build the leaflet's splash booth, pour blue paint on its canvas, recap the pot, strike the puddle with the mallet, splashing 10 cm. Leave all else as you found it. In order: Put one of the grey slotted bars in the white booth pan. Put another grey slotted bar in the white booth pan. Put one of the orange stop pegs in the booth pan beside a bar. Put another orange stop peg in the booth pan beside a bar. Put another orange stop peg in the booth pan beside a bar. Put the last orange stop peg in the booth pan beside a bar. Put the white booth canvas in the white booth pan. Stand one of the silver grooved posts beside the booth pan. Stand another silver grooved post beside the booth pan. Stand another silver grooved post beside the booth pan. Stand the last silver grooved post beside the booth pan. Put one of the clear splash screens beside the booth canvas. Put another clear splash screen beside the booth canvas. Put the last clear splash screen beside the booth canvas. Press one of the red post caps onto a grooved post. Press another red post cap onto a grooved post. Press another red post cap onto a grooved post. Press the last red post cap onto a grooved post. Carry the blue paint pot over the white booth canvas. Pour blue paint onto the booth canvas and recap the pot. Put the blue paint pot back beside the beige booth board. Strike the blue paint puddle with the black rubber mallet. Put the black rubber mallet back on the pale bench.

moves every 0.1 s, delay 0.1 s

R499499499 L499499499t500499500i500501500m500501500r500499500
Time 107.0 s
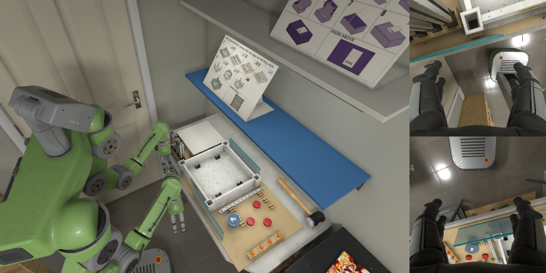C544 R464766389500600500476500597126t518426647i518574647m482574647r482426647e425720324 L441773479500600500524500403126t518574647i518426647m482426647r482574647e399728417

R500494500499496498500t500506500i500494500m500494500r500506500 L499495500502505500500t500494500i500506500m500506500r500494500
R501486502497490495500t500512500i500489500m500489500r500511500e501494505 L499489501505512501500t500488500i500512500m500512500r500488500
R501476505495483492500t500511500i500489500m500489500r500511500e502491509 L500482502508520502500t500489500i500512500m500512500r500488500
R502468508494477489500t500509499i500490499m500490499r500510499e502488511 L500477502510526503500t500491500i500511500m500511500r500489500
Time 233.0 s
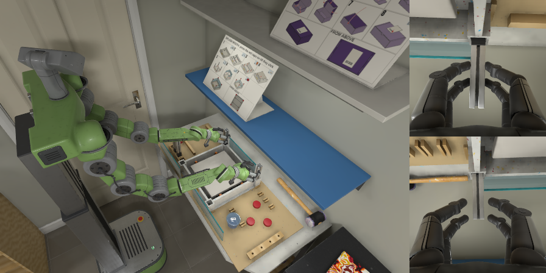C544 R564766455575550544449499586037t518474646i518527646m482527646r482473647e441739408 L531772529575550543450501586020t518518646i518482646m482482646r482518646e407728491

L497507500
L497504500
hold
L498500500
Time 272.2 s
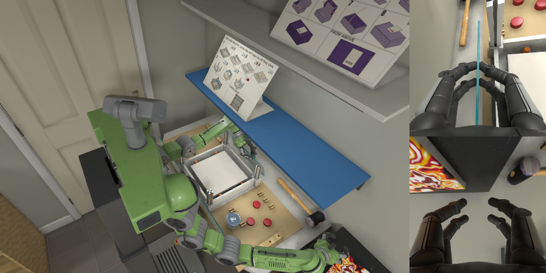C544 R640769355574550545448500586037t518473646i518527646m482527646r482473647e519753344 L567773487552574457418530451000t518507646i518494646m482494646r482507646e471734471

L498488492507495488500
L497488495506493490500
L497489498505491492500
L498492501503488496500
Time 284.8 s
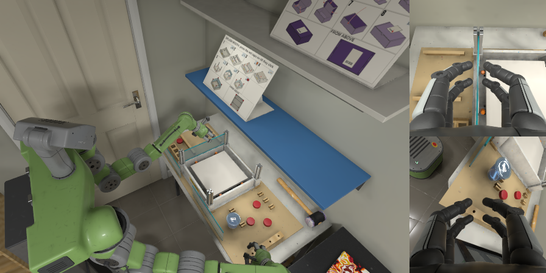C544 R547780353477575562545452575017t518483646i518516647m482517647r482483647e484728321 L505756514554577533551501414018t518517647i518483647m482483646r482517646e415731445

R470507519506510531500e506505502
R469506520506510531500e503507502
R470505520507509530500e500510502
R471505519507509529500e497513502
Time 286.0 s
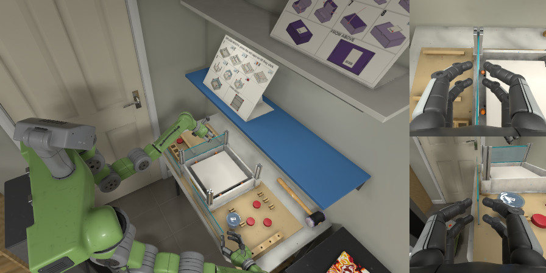C544 R522784370450527582586501551017t518483646i518516647m482517647r482483647e483736322 L505756514554577533551501414018t518517647i518483647m482483646r482517646e415731445

hold
hold
R497499499
hold
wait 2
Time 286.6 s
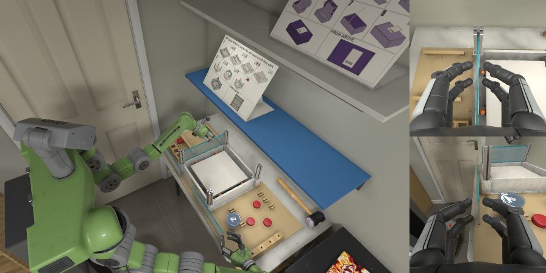C544 R522784370450527582586501551017t518483646i518516647m482517647r482483647e482736322 L505756514554577533551501414018t518517647i518483647m482483646r482517646e415731445

R494501508e492509504
R489504517
R486505521500501500500
R487505521
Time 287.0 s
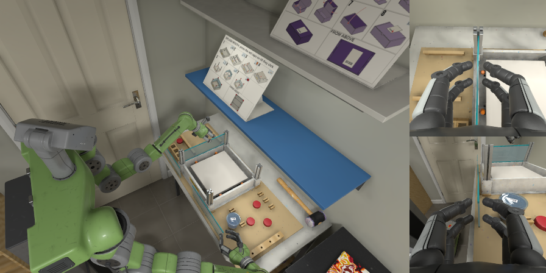C544 R520785373450527582586501551017t518483646i518516647m482517647r482483647e479739324 L505757514554577533551501414018t518517647i518483647m482483646r482517646e415731445

R487506520
R488505518501501499500
R492503511
hold
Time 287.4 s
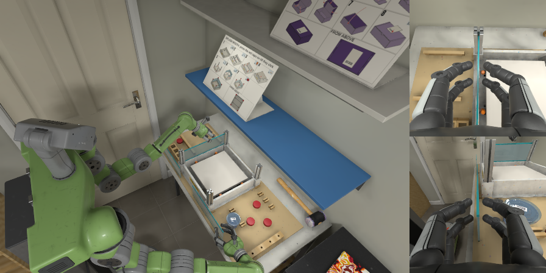C544 R515788382452528583586500550017t518483646i518516647m482517647r482483647e473744327 L505756514554577533551501414018t518517647i518483647m482483646r482517646e415731445

hold
Rt500502500i500497500m500497500r500503500
Rt500504500i500495500m500495500r500506500
Rt500504500i500495500m500495500
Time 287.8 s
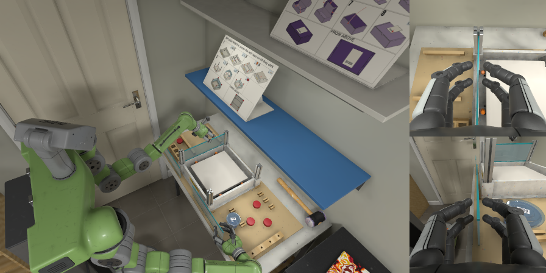C544 R515788383452528583587500550015t518484646i518515647m482516647r482484647e472745328 L505756514554577533551501414018t518517647i518483647m482483646r482517646e415731445

Rt500504501i500494500m500495500r500506500
Rt500504501i500494500m500495500r500506500
Rt500505500i500494500m500495500r500506500
Rt500506500i500494500m500495500r500506500
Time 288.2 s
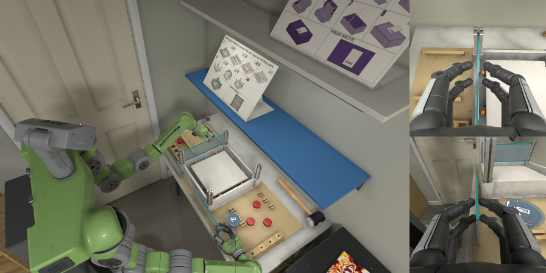C544 R515788383452527583587500550004t518489647i518509647m482510647r482491647e472745328 L505756514554577533551501414018t518517647i518483647m482483646r482517646e415731445

Rt500502499i500498499m500498499r500503499
R499499500t500511494i500483491m500484492r500517491
Rt500520488i500470480m500470481r500531480
Rt500527483i500462472m500462473r500538472
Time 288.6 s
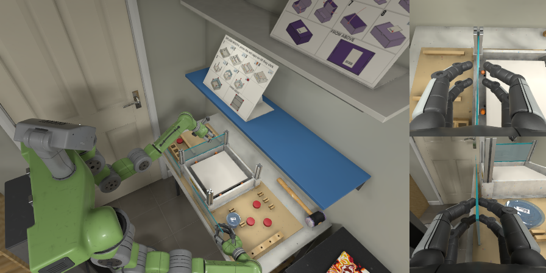C544 R515788383452527583587500550000t518492646i518507647m482508647r482493647e472745328 L505756514554577533551501414018t518517647i518483647m482483646r482517646e415731445

Ri500463473m500463474r500537473
Rt500525485i500464474m500464475
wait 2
R499487500 L488494502
R498474500 L475490505500501499500
R494463500499498502500e495486501 L461489509500503497500
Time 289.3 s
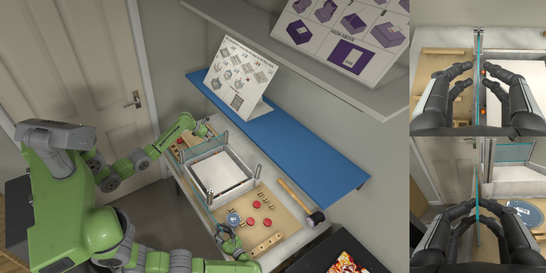C544 R515787383452527583587500550000t518493646i518506646m482507646r482494646e471744328 L504756514554577533551501414018t518517647i518483647m482483646r482517646e414731445

R489456502498497504500 L452492511499503496500
R486452505 L448496513500502498500
R484452507501500501500 L448500514
R483451507502500500500 L449500514501499502500
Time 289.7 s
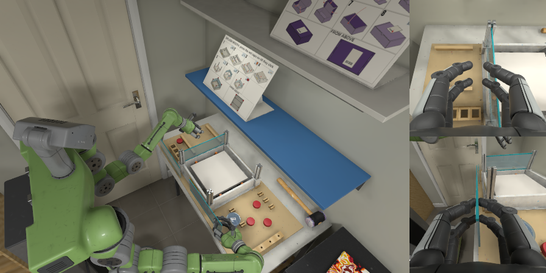C544 R511769384450529582586504551000t518493646i518506646m482507646r482494646e467736328 L485752518558575531548499412018t518517647i518483647m482483646r482517646e403734444

R482451505502500499500e481486501 L449499514
R482451503502500499500e481494500 L449498513500498502500
R481453502e484498500 L449497513499498502500
R483460502502499500500e489498500 L449496513498498501500
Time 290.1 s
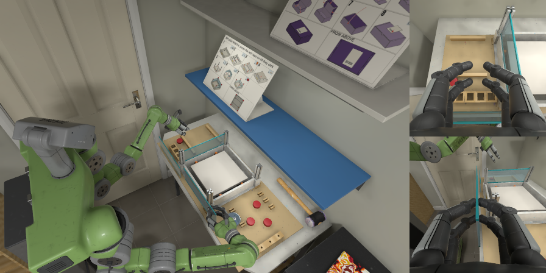C544 R504749386452529583587501550000t518493646i518506646m482507646r482494646e457731328 L464752525557576533549501413018t518517647i518483647m482483646r482517646e393736442

R487469502502500500500e493499500 L450497513
R493483501e497500500 L457499510
L468499507
L483498504499499500500
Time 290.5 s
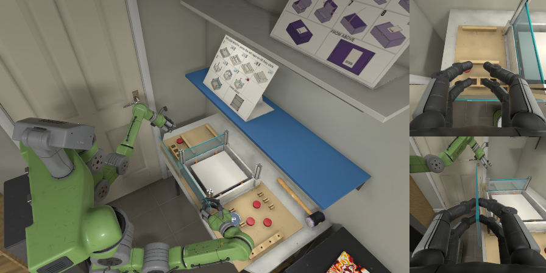C544 R499736387452529583587500550000t518493646i518506646m482507646r482494646e453731328 L443751530556576533551500414018t518517647i518483647m482483646r482517646e386736443

L494499501
L499499499
hold
hold
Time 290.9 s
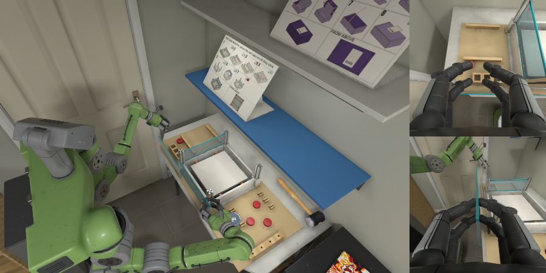C544 R499736387452528583587500550000t518493646i518506646m482507646r482494646e453730328 L439751531555577532551499414018t518517647i518483647m482483646r482517646e385735443

hold
R499499499
L500499498
Ri500463474r500536475
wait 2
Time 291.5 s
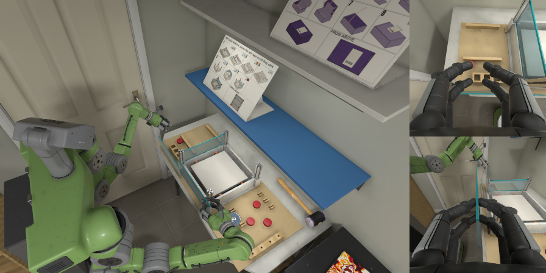C544 R499736387452528583587500550000t518493646i518506646m482507646r482494646e453730328 L439751531555577533552499414018t518517647i518483647m482483646r482517646e385735443

B502501500
B509504500
B520509500
B530513500
B539517500
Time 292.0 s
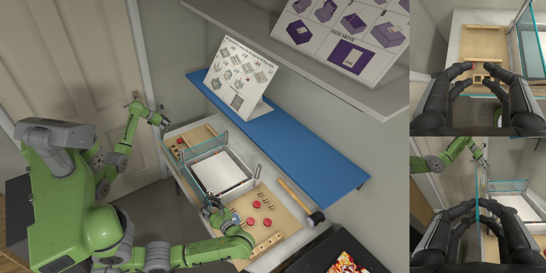C544 R500735389452528583587500550000t518493646i518506646m482507646r482494646e456730332 L441750533556576533552500414018t518517647i518483647m482483646r482517646e387735447

B546520500
B551522499
B553523499
B554524500
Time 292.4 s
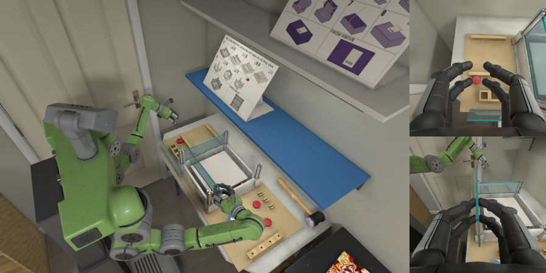C544 R513736407452528583587500550000t518493646i518506646m482507646r482494646e468731348 L454751551555577532551499414018t518517647i518483647m482483646r482517646e400735463

B553523500
B549522500
B543519500
B536516500
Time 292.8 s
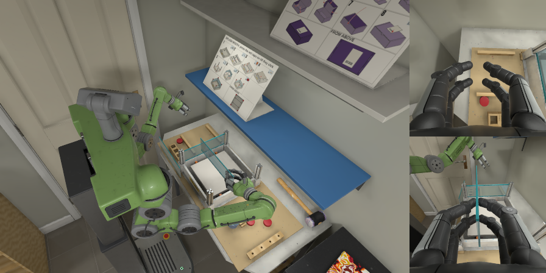C544 R528736427452528583587500550000t518493646i518506646m482507646r482494646e482730368 L469751571555577532551499414018t518517647i518483647m482483646r482517646e414735483

B528512500
L498497496501500500500 B517508500
B507503500
hold
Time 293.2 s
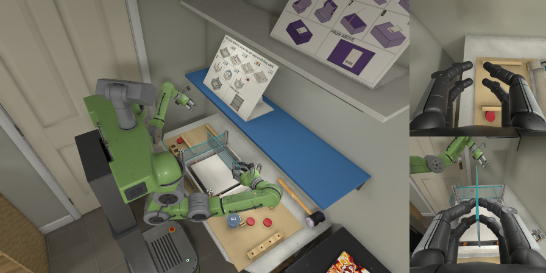C544 R536736439452528583587501550000t518493646i518506646m482507646r482494646e489730379 L477751582555577532551499414018t518517647i518483647m482483646r482517646e422735494

hold
hold
L501501501
R501500502501500501500
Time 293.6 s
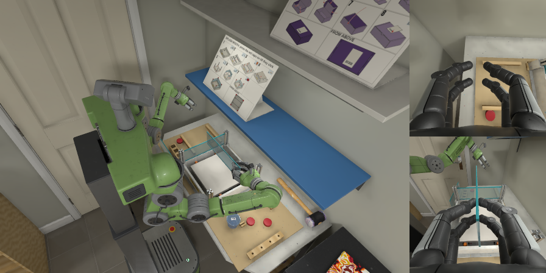C544 R535735437452528583587500550000t518493646i518506646m482507646r482494646e490730379 L476750581555576533551500414018t518517647i518483647m482483646r482517646e422735494

R500500501
hold
R498499497
hold
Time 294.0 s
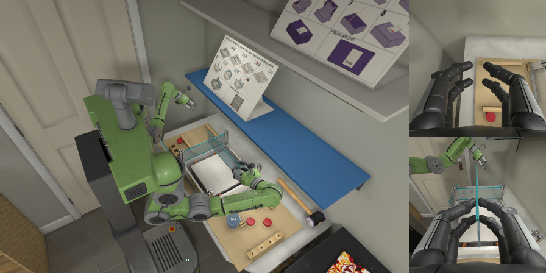C544 R536736439452527583587500550000t518493646i518506646m482507646r482494646e490731379 L476751582555577533551500414018t518517647i518483647m482483646r482517646e422735494

R500501500
R506508504501499500500
R512516507502498500500
R518525510505499502500
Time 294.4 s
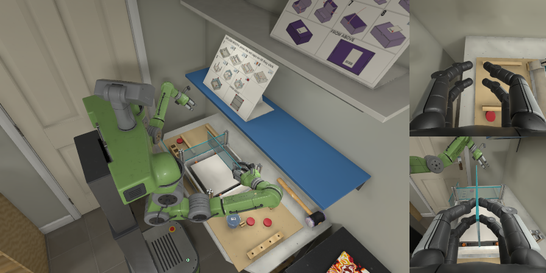C544 R537737439452527583586500550000t518493646i518506646m482507646r482494646e491731380 L476751582555577533551500414018t518517647i518483647m482483646r482517646e422735494

R522530513506501503500
R526520521502501502500
R529505529498502500500
R530493533497502499500e532496516 Le500499500
